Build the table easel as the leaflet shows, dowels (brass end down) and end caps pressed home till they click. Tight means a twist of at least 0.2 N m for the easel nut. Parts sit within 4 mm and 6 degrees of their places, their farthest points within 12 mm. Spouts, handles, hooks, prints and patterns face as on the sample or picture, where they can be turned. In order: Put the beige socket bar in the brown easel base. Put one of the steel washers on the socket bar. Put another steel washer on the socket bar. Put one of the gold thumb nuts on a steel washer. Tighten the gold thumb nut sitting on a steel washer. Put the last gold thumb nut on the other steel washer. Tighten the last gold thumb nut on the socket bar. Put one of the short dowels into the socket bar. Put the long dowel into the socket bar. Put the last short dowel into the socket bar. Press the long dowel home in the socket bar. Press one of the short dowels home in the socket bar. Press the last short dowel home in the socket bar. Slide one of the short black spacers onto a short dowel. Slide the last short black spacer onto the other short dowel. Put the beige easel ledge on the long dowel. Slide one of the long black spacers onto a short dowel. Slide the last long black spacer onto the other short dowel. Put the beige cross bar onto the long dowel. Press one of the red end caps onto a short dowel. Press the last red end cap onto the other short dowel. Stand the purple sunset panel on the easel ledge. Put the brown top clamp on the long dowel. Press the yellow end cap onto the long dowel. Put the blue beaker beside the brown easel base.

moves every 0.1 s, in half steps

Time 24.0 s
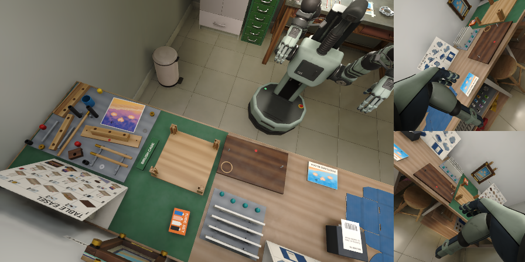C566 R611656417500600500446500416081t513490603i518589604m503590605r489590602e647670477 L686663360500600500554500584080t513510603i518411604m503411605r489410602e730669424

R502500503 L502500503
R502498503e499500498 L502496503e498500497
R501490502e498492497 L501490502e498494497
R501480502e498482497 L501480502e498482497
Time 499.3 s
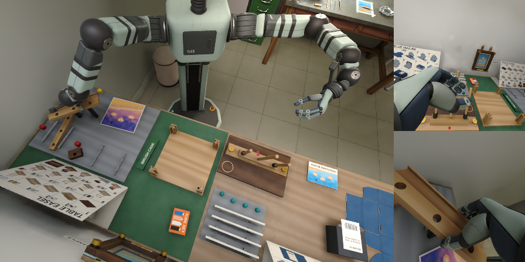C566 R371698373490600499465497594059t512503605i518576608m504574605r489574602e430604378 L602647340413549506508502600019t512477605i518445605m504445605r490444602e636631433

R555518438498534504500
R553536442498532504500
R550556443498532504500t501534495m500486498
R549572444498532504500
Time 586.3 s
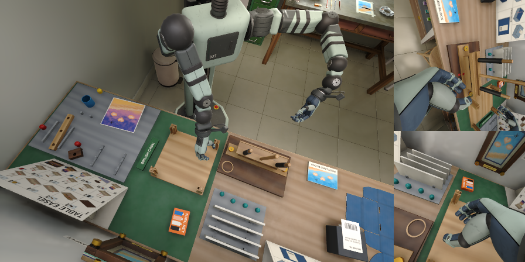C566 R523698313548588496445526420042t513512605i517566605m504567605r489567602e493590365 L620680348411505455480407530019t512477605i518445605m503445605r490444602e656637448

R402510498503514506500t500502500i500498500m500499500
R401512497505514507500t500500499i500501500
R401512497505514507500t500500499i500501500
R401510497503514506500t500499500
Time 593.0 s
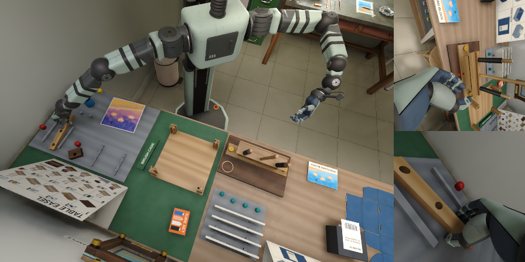C566 R333735366500600496402501520038t513514604i517565605m504564605r489564603e415649385 L620680348411505455480407530019t512477605i518445605m503445605r490444602e656637448

Rt500504500i500495500m500495500r500494500
Rt500504500i500495500m500495500r500494500
Rt500504500i500495500m500495500r500494500
Rt500504500i500495500m500495500r500494500
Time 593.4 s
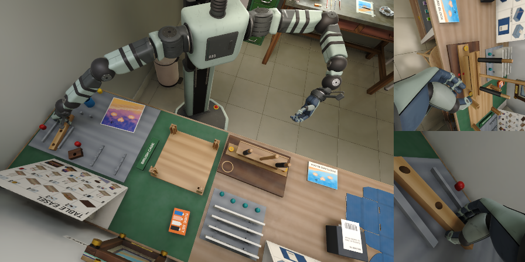C566 R333735366500600496402501520029t513518605i517559605m504559605r489559603e415649385 L620680348411505455480407530019t512477605i518445605m503445605r490444602e656637448

Rt500501500i500495500m500495500r500494500
Rt500499500i500495500m499500500r500499499
Rt500505499i500499500m500499500r500498499
Rt501516497i500496499m500498499r500498499
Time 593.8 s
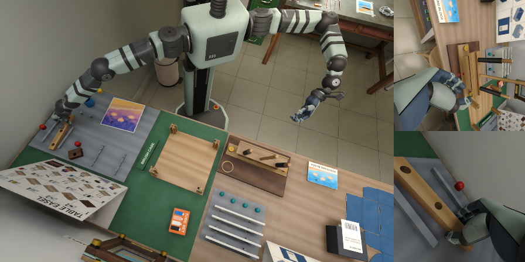C566 R333735366500600496402501520026t513517605i517555606m503556605r489555602e415649385 L620680348411505455480407530019t512477605i518445605m503445605r490444602e656637448

Rt502524493i500491497m500494498
R501496501t502525492i500489496m500493497r500497499
R501494501i500487495m500492497r501496499
R500488503t501523493i499486496r501495499
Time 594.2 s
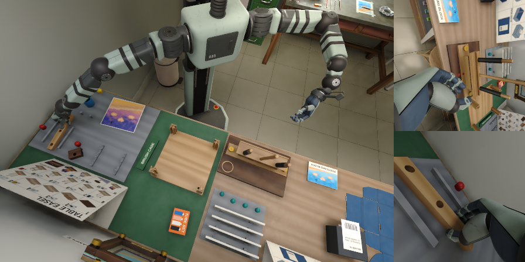C566 R333734365500600496402501520022t514521604i518556605m503556605r489555602e415649385 L620680348411505455480407530019t512477605i518445605m503445605r490444602e656637448

R500486503r501496499
R501484501t500523493
R503484500
R506482500
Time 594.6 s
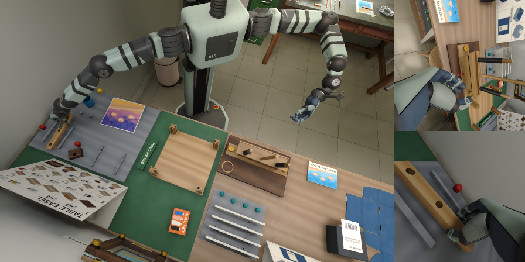C566 R333731365500600496402500520022t514520605i517556606m503555605r490554602e414647387 L620679348411505455480407530019t512477605i518445605m503445605r490444602e656637448

R504476501
R501468501
R500470506500500500500
R500476506
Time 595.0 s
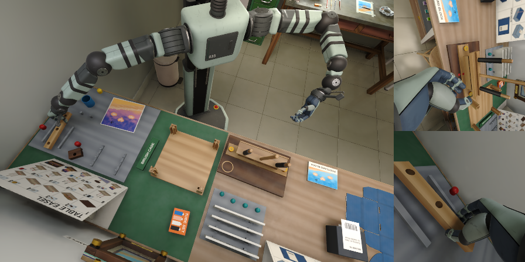C566 R333726365500600496402500520022t514520605i517556606m503555605r490554602e415641384 L620680348411505455480407530019t512477605i518445605m503445605r490444602e656637448

R500486503t499523492i501486495r500497499
R500492503
hold
hold
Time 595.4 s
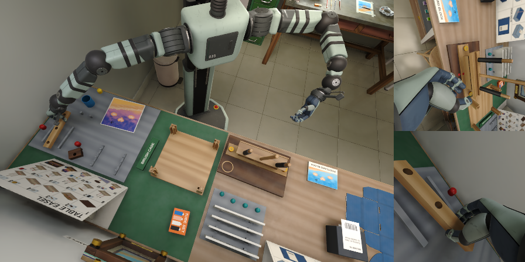C566 R333725366500600497402501520022t513520605i518555605m503555605r490554602e415639384 L619680348411505455480407530019t512477605i518445605m503445605r490444602e656637448

R501488501
R501478501
R501464501
R502456504
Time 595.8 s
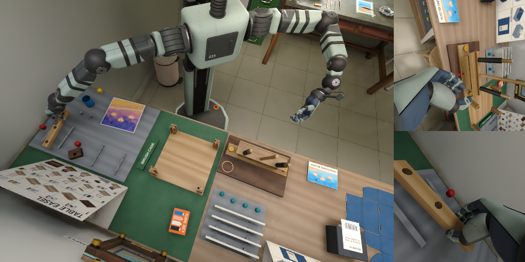C566 R333721366500600497402500520022t513520605i518555605m503555605r490554602e416636383 L619680348411505455480407530019t512477605i518445605m503445605r490444602e656637448

R501458501
R500470503
R500484503
hold
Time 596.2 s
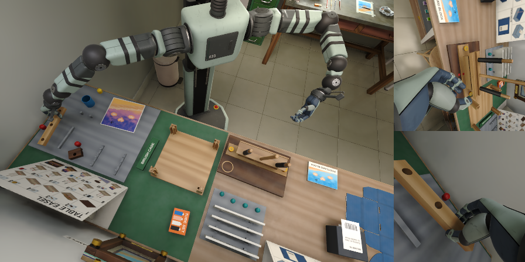C566 R333715366500600497402500520022t513520605i518555605m503555605r490554602e417631382 L620680348411505455480407530019t512477605i518445605m503445605r490444602e656637448

hold
B501501500
B506507500
B514518500
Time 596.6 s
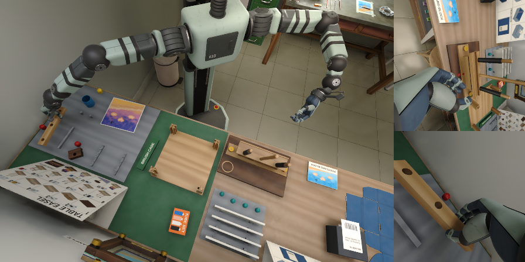C566 R333715365500600497402501520022t513520605i518555605m503555605r490554602e418631381 L620679348411505455479407530019t512477605i518445605m503445605r490444602e657637448

B524530501
B532538501
B536542501
B535542501
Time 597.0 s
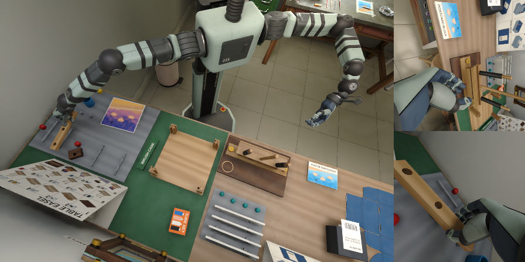C566 R352714358500600497402500520022t513520605i518555605m503555605r490554602e436630374 L639680342411505454480407530019t512477605i518445605m503445605r490444602e675638441

B530536501
R493504507 L490492505500500500500 B521526501
B511514500
L488492508
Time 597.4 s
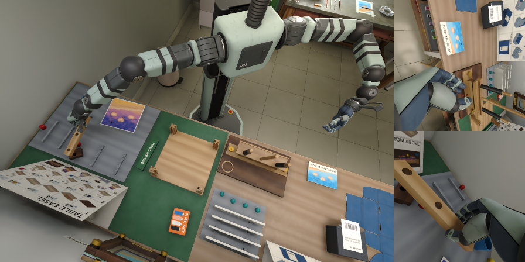C566 R368714352499600497402500520022t513520605i518555605m503555605r490554602e451631369 L655680336411504454480407530019t512477605i518445605m503445605r490444602e689637437

hold
L496498502
Rt499524492i499487496m501493498
hold
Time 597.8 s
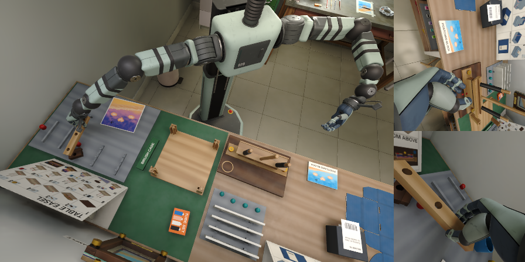C566 R366715353500600497402501520022t513520605i518555605m503555605r490554602e450631369 L652679337411505454480407530019t512477605i518445605m503445605r490444602e689637436

hold
hold
hold
hold
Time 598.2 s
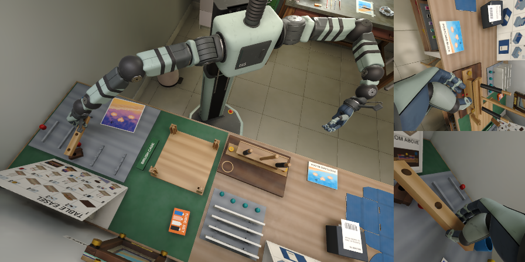C566 R367715353500600497402500520023t513520604i518555605m504555605r490555602e451631369 L653680337411505454480407530019t512477605i518445605m503445605r490444602e689637436

hold
R511486497500498500500
R522474493500496500500
R538454485499492499500
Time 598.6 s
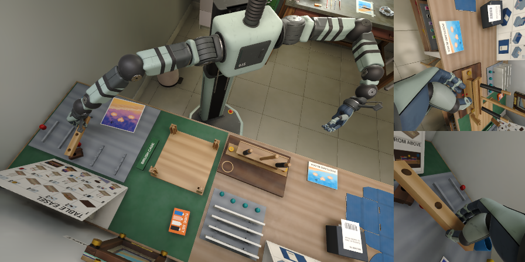C566 R368713352500600497402501519023t513520604i518555605m504555605r490555602e452627368 L653679337411505454480407530019t512477605i518445605m503445605r490444602e689637436

R552440482500488497500
R560430476500486497500
R564428474500486497500
R563428476500486497500
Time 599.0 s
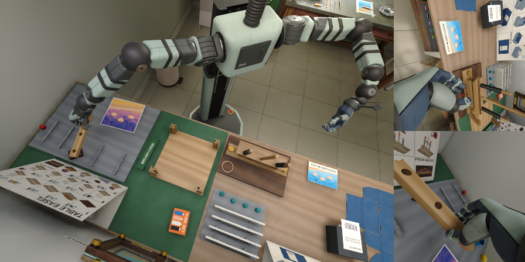C566 R380699347502600497400502509023t513520604i518555605m504555605r490555602e461611365 L653679337411505454480407530019t512477605i518445605m503445605r490444602e689637436

R563428476501486496500
R561428474501486496500
R562428473500486497500e563440493
R563428476500488497500e569448490
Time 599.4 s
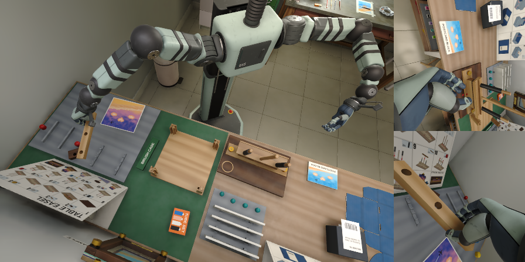C566 R393684341504600498400504499023t513520604i518555605m504555605r490555602e473596364 L653679337411505454480407530019t512477605i518445605m503445605r490444602e689637436

R563428476501488496500
R562428473501486496500
R561428474500486497500
R561428474500486497500
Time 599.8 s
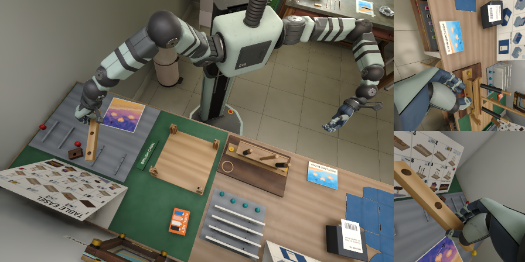C566 R407669335506600499401506489023t513520604i518555605m504555605r490555602e487586365 L653680337411505454480407530019t512477605i518445605m503445605r490444602e689638437

R561430474500486497500
R564432471501486496500
R568438473501484496500
R577456472501482496500
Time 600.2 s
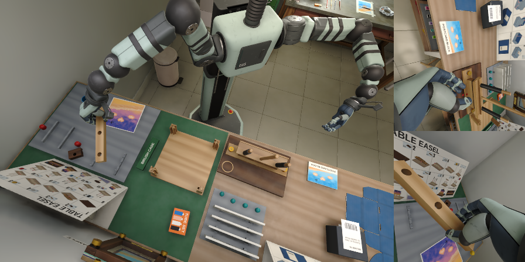C566 R421656329508600501403508479023t513520604i518555605m504555605r490555602e499579368 L654679337411505454480407530019t512477605i518445605m503445605r490444602e689638437

R586472470501482496500
R595488470500480494500
R599496468500478494500
R600498470501478496500
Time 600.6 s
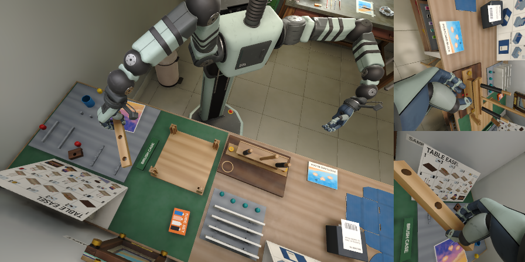C566 R441652322511599503407511464023t513520604i518555605m504555605r490555602e511575372 L654680337411505454480407530019t512477605i518445605m503445605r490444602e689638437

R600498470501480496500
R599500471500480494500
R596500474500480494500
R595498478501480496500
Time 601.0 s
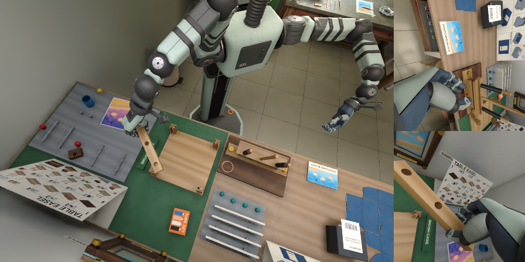C566 R462652316513599505414514451023t513520604i518555605m504555605r490555602e523574376 L654680337411505454480407530019t512477605i518445605m503445605r490444602e689638437

R594498483501480496500
R594498483500480494500e548502516
R593500484500482494500e545504516
R593500484501482496500
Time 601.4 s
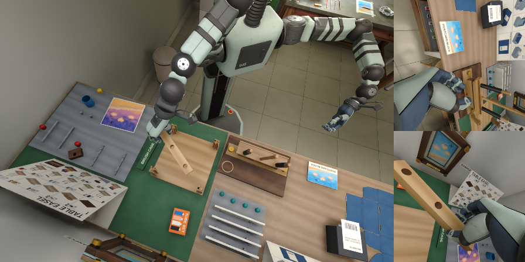C566 R483652312515599508422517440023t513520604i518555605m504555605r490555602e533575380 L654679337411504454480407530019t512477605i518445605m503445605r490444602e689637437

R593500484501482496500
R591498486500482494500e522500520
R591498486500482494500e519500517
R591498486500482494500t501524492e520504513
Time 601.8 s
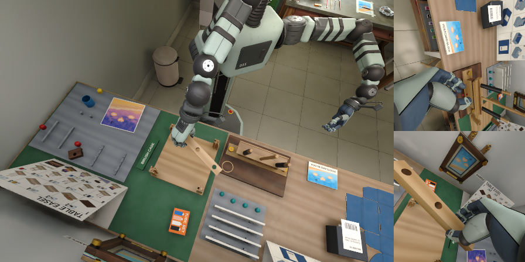C566 R503652309516598511431519430023t513520604i518555605m504555605r490555602e539575384 L654680337411504454480407530019t512477605i518445605m503445605r490444602e689637437

R593500484501480496500e523506507
R593500481500480497500e519506506
R591500483500482497500e511504502
R591500486500482494500e500500500
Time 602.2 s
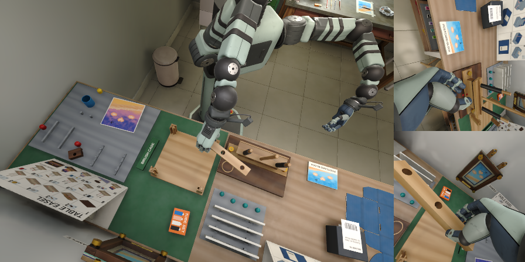C566 R524653305516598514442521421023t513520604i518555605m504555605r490555602e543576386 L654680337411504454480407530019t512477605i518445605m503445605r490444602e689637437

R590498484500482494500e486494495
R590498484500482494500e485498489
R590500487501482496500e491502483
R587504490501482496500e496504480
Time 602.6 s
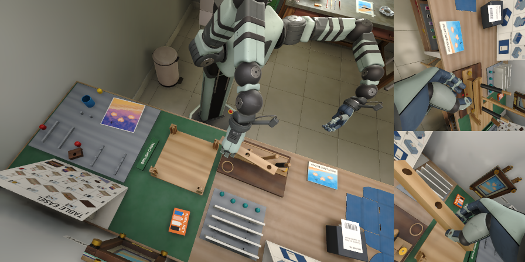C566 R543653302517597517454523414023t513520604i518555605m504555605r490555602e541575385 L654680337411505454480407530019t512477605i518445605m503445605r490444602e689637437

R584506490501482496500e497506476
R576508493501486496500e500508476
R568508497500488497500e500508476
R559508497498488496500e500508476
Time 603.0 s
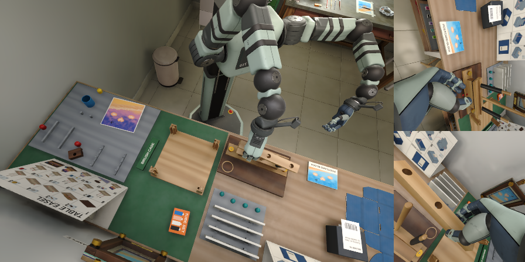C566 R561654300517597520464525410022t513520604i518555605m504555605r490555602e541577381 L654680337411504454480407530019t512477605i518445605m503445605r490444602e689637437

R551506498498490496500e506510478
R537504498500492497500
R524502500
R510502501
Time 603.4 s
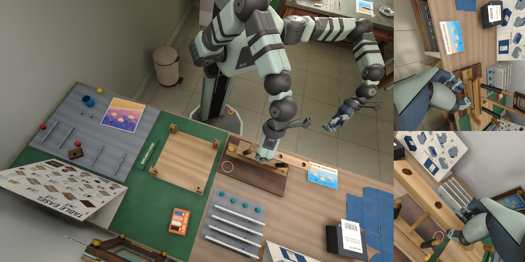C566 R570656300518596521470525408022t513520604i518555605m504555605r490555602e542578379 L654680337411504454480407530019t512477605i518445605m504445605r490444602e689637437

hold
R496498502
hold
hold
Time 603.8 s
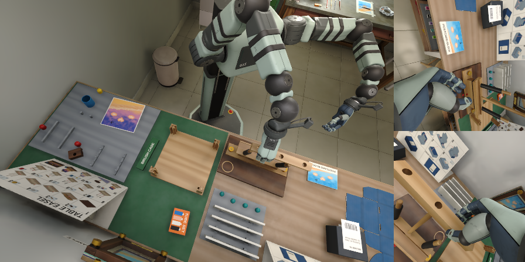C566 R570656300518596520470525408022t513520604i518555605m504555605r490555602e543578378 L654680337411504454480407530019t512477605i518445605m503445605r490444602e689637437

hold
R494498500
hold
R493500502
hold
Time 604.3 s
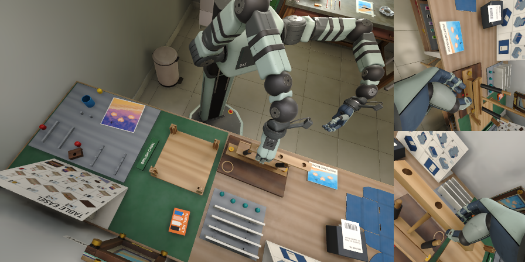C566 R570656300518596521470525408022t513520604i518555605m504555605r490555602e542578378 L654680337411504454480407530019t512477605i518445605m503445605r490444602e689637437

R496498502
hold
R497498503500498500500
R499502504501498501500
R499504504502500504500e500504492
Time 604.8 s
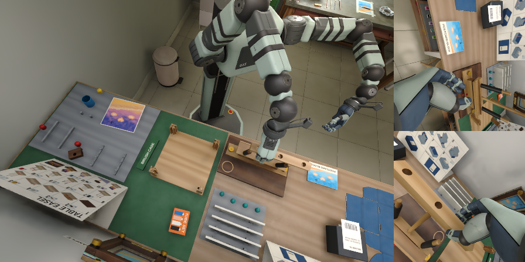C566 R570656300517596521470525408022t513520604i518555605m504555605r490555602e542578378 L654680337411504454480407530019t512477605i518445605m503445605r490444602e689637437

R499506504e498504490
R499506504500500503500e501504493
R497508506
R497508506
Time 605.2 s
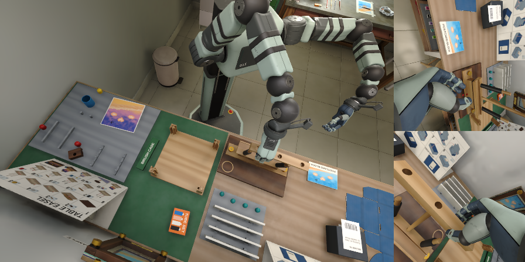C566 R570658301515597521469525408022t513520604i518555605m504555605r490555602e542578378 L654680337411504454480407530019t512477605i518445605m503445605r490444602e689637437

R499508504
R499510504
R499510504
R497508503
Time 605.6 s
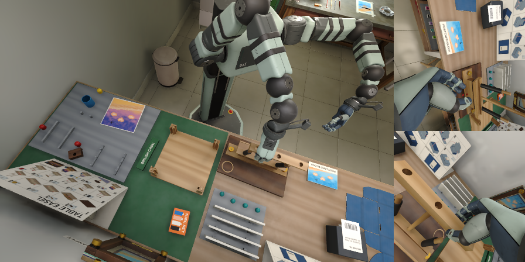C566 R570660301515597522469525408022t513520604i518555605m504555605r490555602e543579377 L654680337411504454480407530019t512477605i518445605m503445605r490444602e689637437

R497506503
Re495502490
R497500503
hold
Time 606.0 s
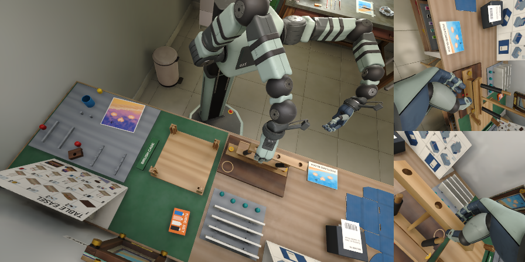C566 R570661301515597521469525408022t513520604i518555605m504555605r490555602e542579376 L654680337411504454480407530019t512477605i518445605m503445605r490444602e689637437

hold
R497504503
R499510504
R499520507t500523493i499486495
